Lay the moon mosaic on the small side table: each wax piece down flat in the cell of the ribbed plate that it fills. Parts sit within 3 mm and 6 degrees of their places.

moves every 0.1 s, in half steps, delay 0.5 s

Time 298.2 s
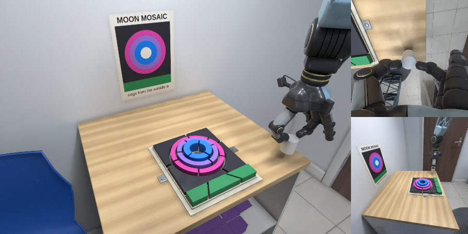C533 R585594370499600500595501531031t500470658i530607671m500525660r470606671e568421321

R422500498i500499500r500498501
R393500496i500496502r500498501
R372498495i500494503
R362498498
R358500498i500495502r500498501
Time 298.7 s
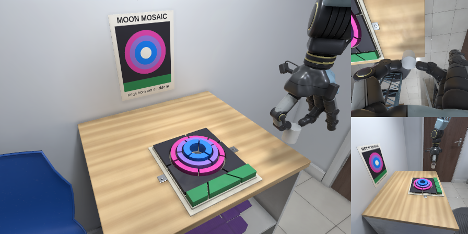C533 R584585370499600500595501530031t500470658i530605672m500525660r470602673e565416315

R360500497
R365500495i500496502e431504485
R384498495e443506487
R407500497e453506489
R439500498e469504493
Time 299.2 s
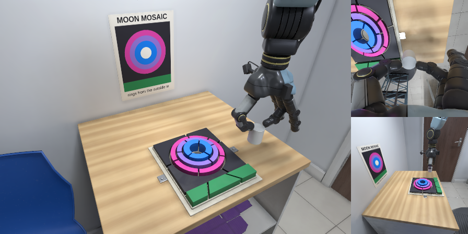C533 R555585369500600500595500530031t500470658i530600674m500525660r470600674e548415313

R464500499e484502496
R485500499502498501500e496500500
R497502501
R502508501
R502516501
